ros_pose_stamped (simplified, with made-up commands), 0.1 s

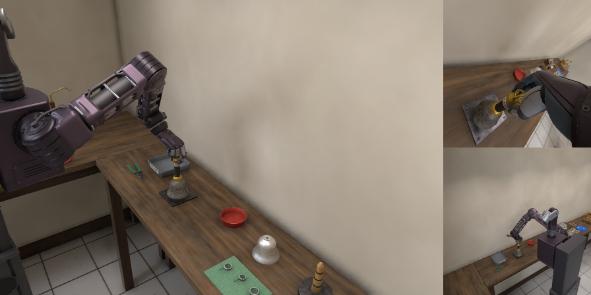R 496 -69 159, 0 0 -100, 35 -94 1, 21, tips 14 24 104, 20 58 105, 4 56 105, -8 34 52, -17 33 47. Base. Camera -146 -967 768, 62 64 -46, 72 -69 1
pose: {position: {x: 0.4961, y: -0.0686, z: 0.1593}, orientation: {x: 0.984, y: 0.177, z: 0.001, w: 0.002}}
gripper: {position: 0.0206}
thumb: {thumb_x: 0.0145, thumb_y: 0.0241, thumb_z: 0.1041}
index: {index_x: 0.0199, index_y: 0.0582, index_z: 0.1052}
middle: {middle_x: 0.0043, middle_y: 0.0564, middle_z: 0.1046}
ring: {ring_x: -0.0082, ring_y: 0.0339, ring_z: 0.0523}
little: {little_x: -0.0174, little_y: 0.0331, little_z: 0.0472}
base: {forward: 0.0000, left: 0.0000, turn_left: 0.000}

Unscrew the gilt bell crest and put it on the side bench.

pose: {position: {x: 0.4955, y: -0.0682, z: 0.1599}, orientation: {x: 0.914, y: 0.406, z: 0.001, w: 0.002}}
gripper: {position: 0.0060}
thumb: {thumb_x: 0.0162, thumb_y: 0.0515, thumb_z: 0.0926}
index: {index_x: 0.0179, index_y: 0.0432, index_z: 0.1002}
middle: {middle_x: 0.0046, middle_y: 0.0429, middle_z: 0.0996}
ring: {ring_x: -0.0082, ring_y: 0.0339, ring_z: 0.0503}
little: {little_x: -0.0174, little_y: 0.0331, little_z: 0.0452}
base: {forward: 0.0000, left: -0.0001, turn_left: 0.000}
